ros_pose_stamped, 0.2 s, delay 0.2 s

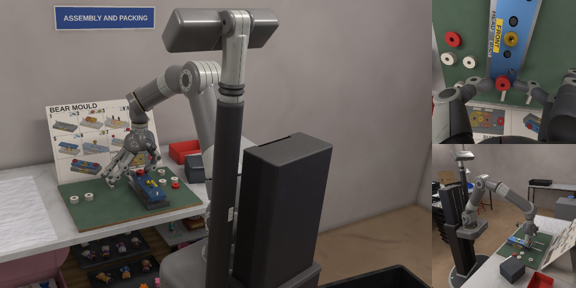R 626 -79 68, 0 0 -100, 9 100 0, 35, tips 0 -30 157, 30 123 158, 0 28 160, -30 125 157. Base. Camera -639 729 812, 67 -63 -38, -66 -75 6
pose: {position: {x: 0.6261, y: -0.0788, z: 0.0683}, orientation: {x: 0.045, y: 0.999, z: 0.001, w: 0.001}}
gripper: {position: 0.0348}
thumb: {thumb_x: 0.0000, thumb_y: -0.0303, thumb_z: 0.1575}
index: {index_x: 0.0303, index_y: 0.1232, index_z: 0.1584}
middle: {middle_x: 0.0000, middle_y: 0.0278, middle_z: 0.1600}
ring: {ring_x: -0.0303, ring_y: 0.1248, ring_z: 0.1569}
base: {forward: 0.0000, left: 0.0000, turn_left: 0.000}

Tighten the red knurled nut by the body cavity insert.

pose: {position: {x: 0.6259, y: -0.0797, z: 0.0683}, orientation: {x: -0.265, y: 0.964, z: 0.001, w: 0.001}}
gripper: {position: 0.0253}
thumb: {thumb_x: 0.0000, thumb_y: -0.0253, thumb_z: 0.1575}
index: {index_x: 0.0303, index_y: 0.1247, index_z: 0.1571}
middle: {middle_x: 0.0000, middle_y: 0.0228, middle_z: 0.1601}
ring: {ring_x: -0.0303, ring_y: 0.1245, ring_z: 0.1571}
